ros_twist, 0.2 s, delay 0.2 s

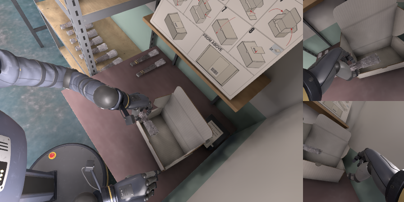R 482 -97 917, 69 16 -71, 72 -5 69, 25, tips 15 19 125, 15 75 125, 6 43 75, -10 40 66, -21 39 59. L 505 124 902, 15 -21 -97, -91 -40 -5, 15, tips 15 -26 124, 15 -67 125, 6 -45 63, -10 -42 56, -22 -42 51. Base. Camera 399 -117 1528, 22 42 -88, 96 -23 13

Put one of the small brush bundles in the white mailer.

right_twist: {linear: {x: 0.000, y: 0.000, z: 0.000}, angular: {x: 0.00, y: 0.00, z: 0.00}}
right_gripper: {position: 0.025}
right_thumb: {thumb_x: 0.000, thumb_y: 0.000, thumb_z: 0.000}
right_index: {index_x: 0.000, index_y: 0.000, index_z: 0.000}
right_middle: {middle_x: 0.000, middle_y: 0.000, middle_z: 0.000}
right_ring: {ring_x: 0.000, ring_y: 0.000, ring_z: 0.000}
right_little: {little_x: 0.000, little_y: 0.000, little_z: 0.000}
left_twist: {linear: {x: 0.103, y: -0.180, z: -0.003}, angular: {x: 0.08, y: -0.13, z: -0.05}}
left_gripper: {position: 0.000}
left_thumb: {thumb_x: 0.000, thumb_y: 0.000, thumb_z: 0.000}
left_index: {index_x: 0.000, index_y: 0.000, index_z: 0.000}
left_middle: {middle_x: 0.000, middle_y: 0.000, middle_z: 0.000}
left_ring: {ring_x: 0.000, ring_y: 0.000, ring_z: 0.000}
left_little: {little_x: 0.000, little_y: 0.000, little_z: 0.000}
cmd_vel: {linear: {x: 0.000, y: 0.000}, angular: {z: 0.00}}
